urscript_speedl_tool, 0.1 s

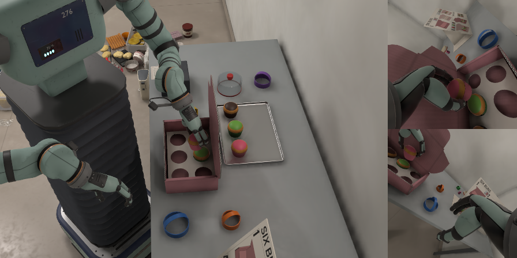R -218 869 538, 7 100 -1, 99 -7 -14, 55, tips 13 5 105, 18 73 106, 3 73 106. L -9 931 789, 17 99 3, -58 7 81, 42, tips 13 -12 104, 18 -67 105, 3 -66 105. Base. Camera 1880, -1 75 66, 100 2 0

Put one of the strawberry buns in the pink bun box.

speedl(in_tool([0.000, 0.000, 0.000, 0.00, 0.00, 0.00]), a=5) # right
rq_move(80) # right
set_thumb([0.000, 0.000, 0.000]) # right
set_index([0.000, 0.000, 0.000]) # right
set_middle([0.000, 0.000, 0.000]) # right
speedl(in_tool([0.106, -0.158, 0.036, -0.13, -0.04, -0.62]), a=5) # left
rq_move(170) # left
set_thumb([0.000, 0.000, 0.000]) # left
set_index([0.000, 0.000, 0.000]) # left
set_middle([0.000, 0.000, 0.000]) # left
set_base([0.000, 0.000, 0.00])
